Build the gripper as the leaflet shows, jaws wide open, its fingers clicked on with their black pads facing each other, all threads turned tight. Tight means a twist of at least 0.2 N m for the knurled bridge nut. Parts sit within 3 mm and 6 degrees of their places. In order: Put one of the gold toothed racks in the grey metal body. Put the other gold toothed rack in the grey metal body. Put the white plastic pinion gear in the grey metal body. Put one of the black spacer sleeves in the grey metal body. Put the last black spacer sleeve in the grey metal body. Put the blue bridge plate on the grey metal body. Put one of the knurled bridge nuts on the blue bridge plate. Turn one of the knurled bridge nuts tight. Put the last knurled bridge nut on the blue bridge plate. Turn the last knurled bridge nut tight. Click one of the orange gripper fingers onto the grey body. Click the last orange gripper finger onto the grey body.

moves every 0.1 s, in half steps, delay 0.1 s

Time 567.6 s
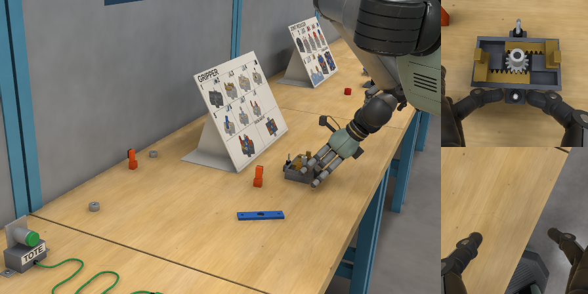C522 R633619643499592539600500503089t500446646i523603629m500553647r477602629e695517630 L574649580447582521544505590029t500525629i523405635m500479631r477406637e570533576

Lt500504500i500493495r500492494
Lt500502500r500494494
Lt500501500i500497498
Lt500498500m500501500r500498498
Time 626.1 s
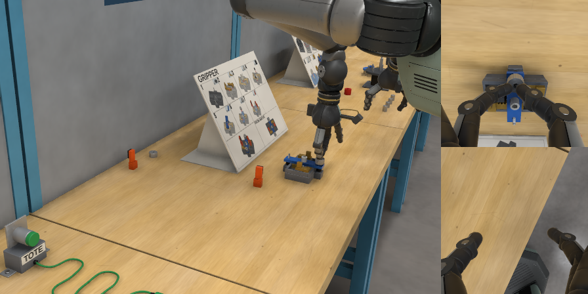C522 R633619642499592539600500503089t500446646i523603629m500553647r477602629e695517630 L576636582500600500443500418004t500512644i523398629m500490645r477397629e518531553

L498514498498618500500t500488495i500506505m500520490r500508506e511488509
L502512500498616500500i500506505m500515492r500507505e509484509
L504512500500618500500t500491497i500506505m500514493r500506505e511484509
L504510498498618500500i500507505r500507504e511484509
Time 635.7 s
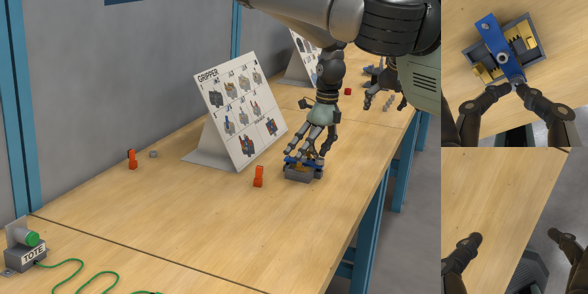C522 R633619643499592539600500503089t500446646i523603629m500553647r477602629e695517630 L575635581500600500570500572005t500512645i523399631m500489647r477397629e518526553

L502500496504386500500
L502500498504384500500e496516498
L500500498502384500500e498502500
L500498498502386500500
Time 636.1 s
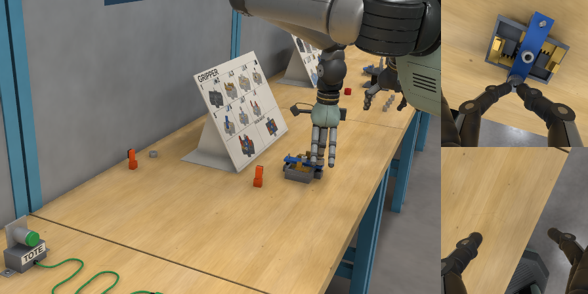C522 R633619643499592539600500503089t500446646i523603629m500553647r477602629e695517630 L575635581500600500502500600005t500512645i523399631m500489647r477397629e517529552

L502498498502384500500
L502500498502382498500
L500500498502384500500e494522496
Re498500500 L500500498502386500500e502502502
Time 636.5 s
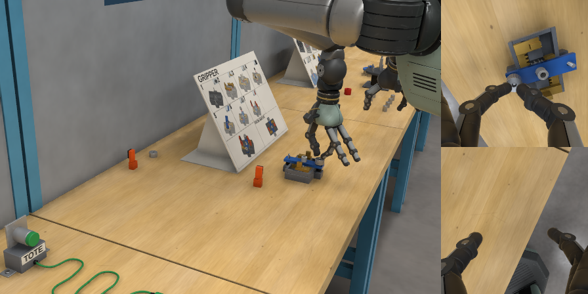C522 R633619643499592539600500503089t500446646i523603629m500553647r477602629e695517630 L575635581500600500418500558005t500512645i523399631m500489647r477397629e516534551

Re498498500 L502500498504386500500e504490504
L502498498504382500500
L500496500502384500500e498508500
Re498500500 L498500498502384500500e502492502
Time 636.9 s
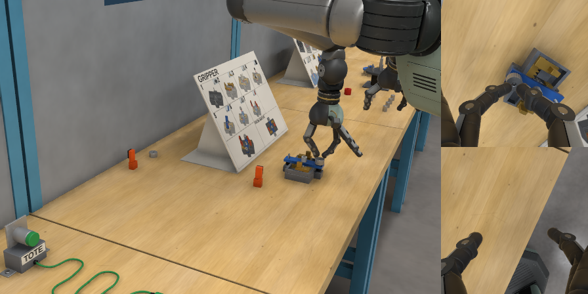C522 R633619643499592539600500503089t500446646i523603629m500553647r477602629e695516630 L575635581499600500403499476005t500512645i523399631m500489647r477397629e516533552

L500500498502384500500
L500498498502384498500e494512498
Re496500502 L498498500504384498500e498494500
Re498504502 L498500498504384500500e502492502
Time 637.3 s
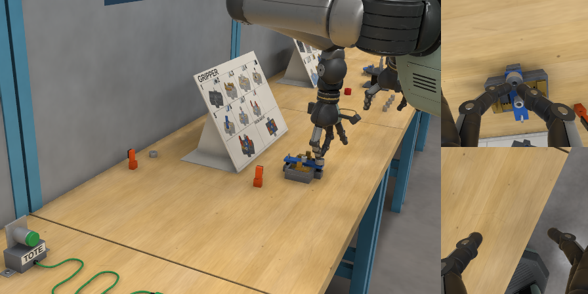C522 R633619643499592539600500503089t500446646i523603629m500553647r477602629e695516629 L575635582500600500447500415005t500512645i523399631m500489647r477397629e516534552

L500500496502394500500
L500498498502432500500
L498500498500474500500
hold
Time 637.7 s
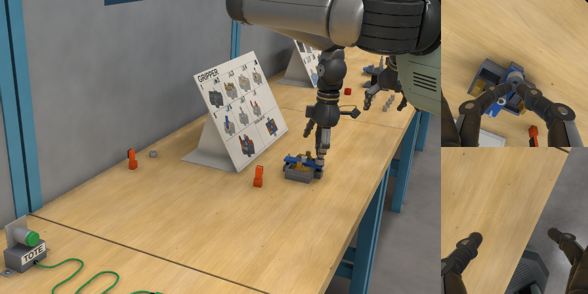C522 R633619643499592539600500503089t500446646i523603629m500553647r477602629e695516630 L575635582499600500505500400005t500512645i523399631m500489647r477397629e516534551

hold
L502510498
L502520498500508500500
L500518496500548500500e506500504
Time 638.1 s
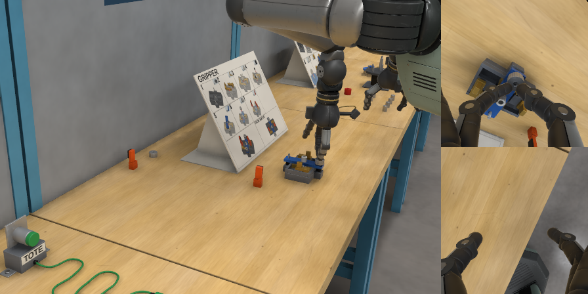C522 R633619642499592539600500503089t500446646i523603629m500553647r477602629e695516630 L575636582499600500504500400004t500512644i523399631m500489646r477397629e516535552

L500518498498592500500e507490508
L500518496498614500500t500501501e509486509
L500518496498618500500
L500516494498618502500
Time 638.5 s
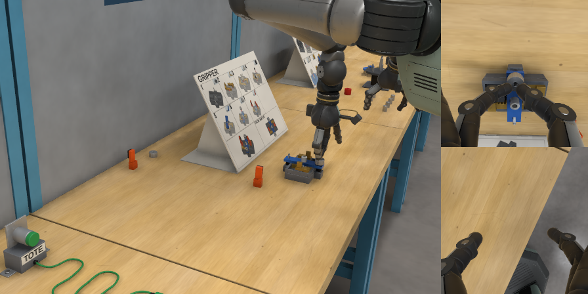C522 R633619643499592539600500503089t500446646i523603629m500553647r477602629e694516630 L575636582500600501435500424004t500512644i523399631m500489646r477397629e517530553

L498516494496616502500m500500501
L498516494496616500500e511486509
L496516494498616500500t500501502e513484509
L496516494498616502500e515484511
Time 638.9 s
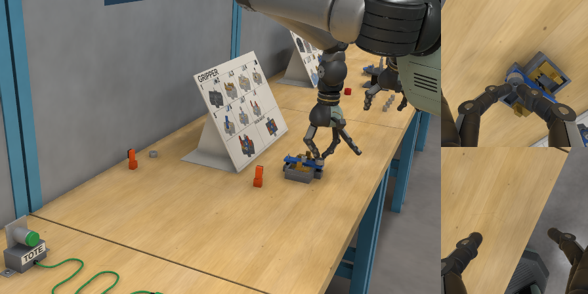C522 R633619642499592539600500503089t500446646i523603629m500553647r477602629e695517630 L576636582500600501400500500004t500512644i523399631m500489646r477397629e520525554

L494516494498618502500t500502502e511486509
L494516494496618500500e510486507
L492516494496618502500e513486509
L492516494498616502500
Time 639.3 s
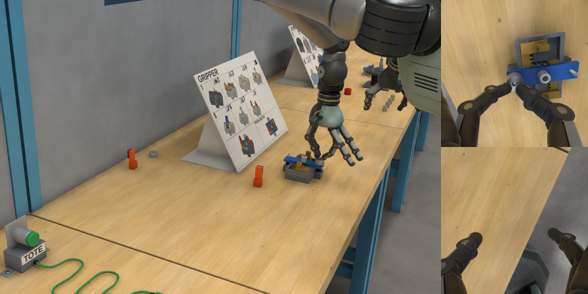C522 R633619643499592539600500503089t500446646i523603629m500553647r477602629e695516630 L576636582500600500428500569004t500511645i523399631m500488646r477397629e522521555

L492516494498616502500t500504502e500508502
L490516495496618502500m500502502
L490516495496616502500e498516502
L490516495498616502500t500505502e500514502
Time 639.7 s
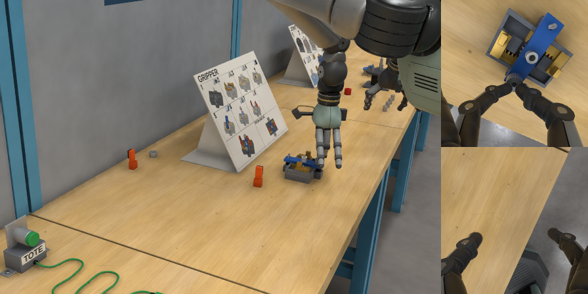C522 R633619642499592539600500503089t500446646i523603629m500553647r477602629e695517630 L576636581500600500517500599002t500511645i523399631m500490647r477397629e523519556

L492516497498616502500t500505502e504508504
L492518499498616502500t500505502m500499501e502514504
L494516502498616502500t500502501e502508504
L494514502498616502500m500496502e502514504
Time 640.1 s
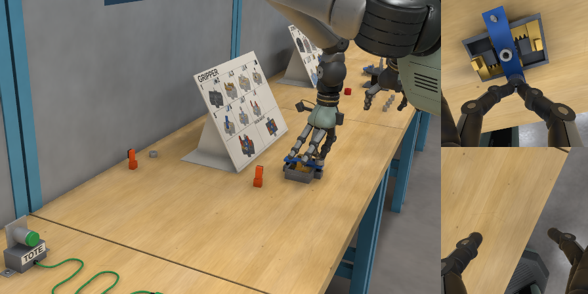C522 R633619642499592539600500503089t500446646i523603629m500553647r477602629e695517630 L575637581500600500580500560002t500513645i523399631m500493646r477397629e523519556

L496514502498616502500e502512504
L496514500498618502500m500495503e504512504
L496514500498616502500t500502501m500494503e498514502
L496514500498618502500e506506506
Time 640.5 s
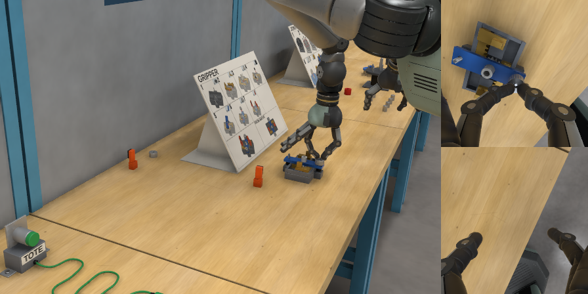C522 R633619642499592539600500503089t500446646i523603629m500553647r477602629e695517630 L575637581500600500595500468002t500513645i523399630m500493646r477397629e523519556

L496514500498610502500m500493503e511494509
L496514498498568502500t500501500m500492503e511496509
L496512498m500491503e508502506
L496502498500506500500m500490503
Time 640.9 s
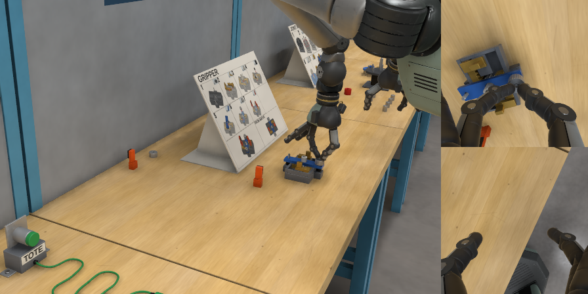C522 R633619643499592539600500503089t500446646i523603629m500553647r477602629e695517630 L575637582500600500566500425002t500513645i523399630m500493645r477397629e524517557

L496492498502494500500m500489504
L496490496502452500500
L498494496502408500500t500499500m500499501
L500498494502390500500t500498499m500505498
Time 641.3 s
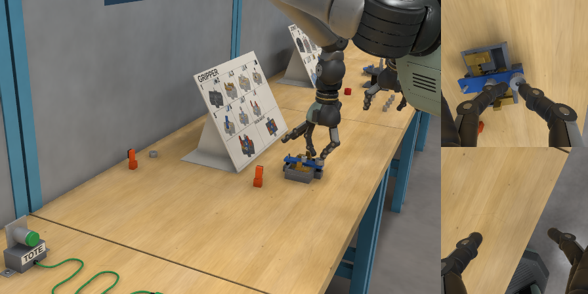C522 R633619643499592539600500503089t500446646i523603629m500553647r477602629e695516630 L575636582500600500587500451013t500514645i523399630m500483649r477397629e522518555

L500500494502384500500e488524495
L502500496502384500500m500504498
L502500498504384500500t500499500
L500500496504384500500
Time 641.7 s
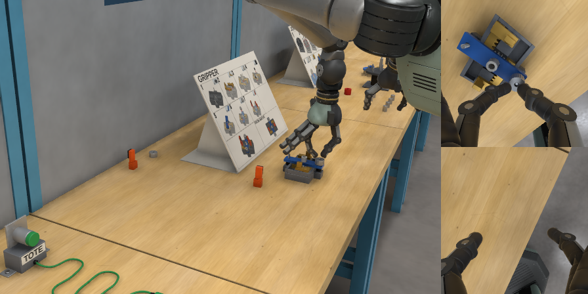C522 R633619643499592539600500503089t500446646i523603629m500553647r477602629e695516629 L575636581499600500594501535006t500513645i523399630m500489647r477397629e520523554

L500500496502382498500m500501500e490522493
L500500496502384498500
L500498496502386500500
L502498496502386500500e500516500
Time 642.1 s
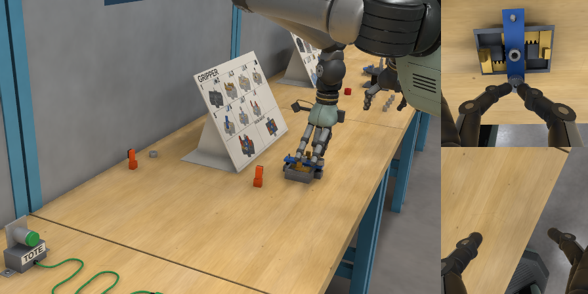C522 R633619643499592539600500503089t500446646i523603629m500553647r477602629e695517629 L575636581500600500533500594005t500512645i523399630m500489647r477397629e517528552

L502500498502386500500e498508500
L502500498502384500500
L502500498502382500500
L502500498502384500500e494520496
